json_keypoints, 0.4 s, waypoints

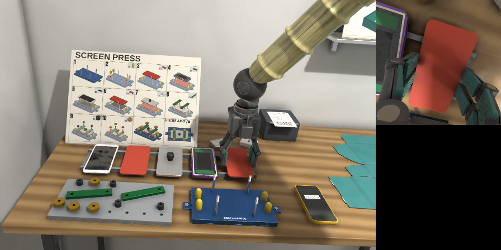R 757 -294 35, -1 0 -100, -48 -88 0, 73. Base. Camera 172 249 533, 76 -47 -46, -49 -87 7
{"arm": {"points": [758.1, -294.5, 154.6, 779.8, -253.8, 34.6, 735.0, -334.8, 34.7]}, "base": [0.0, 0.0, 0.000]}

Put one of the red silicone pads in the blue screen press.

{"arm": {"points": [726.6, -266.9, 216.9, 728.8, -225.4, 97.0, 722.4, -307.8, 96.9]}, "base": [0.2, 0.0, 0.001]}
